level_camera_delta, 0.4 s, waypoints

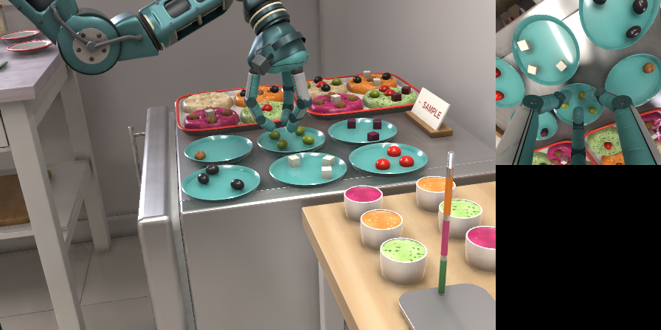R 32 324 901, 0 100 0, -65 0 76, 25, tips 0 -21 153, 18 10 153, -18 10 152. Base. Camera 1235, -3 41 91, 100 8 0

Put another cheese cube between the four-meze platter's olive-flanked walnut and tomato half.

R513508444500504500500t500500500i500500500m500500500 B500500500
